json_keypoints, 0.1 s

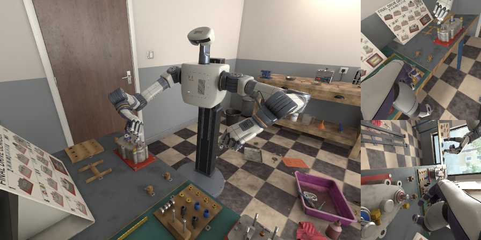R 672 -21 979, 54 23 -81, -34 94 4, 10, tips 15 29 124, 15 65 125, 6 44 74, -10 41 66, -21 39 59. L 533 380 1025, -19 -24 -95, -77 64 -1, 41, tips 15 -8 124, 15 -85 126, 7 -44 74, -10 -40 66, -22 -39 60. Base. Camera 1095 533 1379, -75 -51 -41, -57 82 1
{"right": {"points": [606.9, -48.6, 1075.8, 676.9, -35.1, 978.1, 666.7, -6.9, 979.3], "thumb": [14.8, 29.3, 124.1], "index": [14.9, 64.9, 125.4], "middle": [6.5, 43.8, 74.1], "ring": [-10.0, 40.6, 65.6], "little": [-21.4, 39.0, 59.3]}, "left": {"points": [555.9, 409.1, 1138.7, 509.3, 399.8, 1024.3, 556.2, 360.6, 1024.8], "thumb": [15.3, -8.3, 124.5], "index": [14.8, -85.3, 125.7], "middle": [6.6, -43.6, 74.4], "ring": [-9.9, -39.8, 65.8], "little": [-21.5, -38.8, 59.9]}, "base": [0.0, 0.0, 0.000]}

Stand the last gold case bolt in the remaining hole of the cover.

{"right": {"points": [607.2, -35.4, 1075.8, 676.8, -19.5, 978.1, 665.5, 8.5, 979.3], "thumb": [14.9, 29.0, 124.2], "index": [14.7, 64.0, 125.3], "middle": [6.3, 43.7, 74.0], "ring": [-10.0, 40.6, 65.4], "little": [-20.6, 39.1, 58.9]}, "left": {"points": [555.8, 408.8, 1138.9, 509.2, 399.5, 1024.5, 556.2, 360.2, 1025.0], "thumb": [15.3, -8.6, 124.5], "index": [14.8, -85.1, 125.7], "middle": [6.6, -43.6, 74.5], "ring": [-9.9, -39.8, 65.7], "little": [-21.3, -38.8, 59.9]}, "base": [0.6, 6.0, -0.029]}
